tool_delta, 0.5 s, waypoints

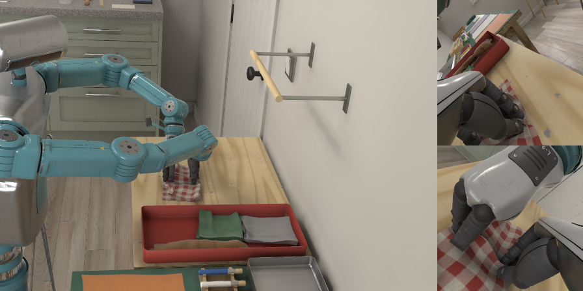R -6 1003 1689, 0 100 1, -7 -1 100, 0, tips 14 35 124, 18 50 125, 5 48 124. L -86 1002 1681, 0 100 0, -7 0 100, 0, tips 13 -35 126, 24 -48 125, 5 -50 126. Base. Camera 1019, 3 46 89, 100 -8 0

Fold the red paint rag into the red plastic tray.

R498499485500500500500t503520493i501487494m499496498 L500501486500500500500t504474490i496512495m500507497 B500500500
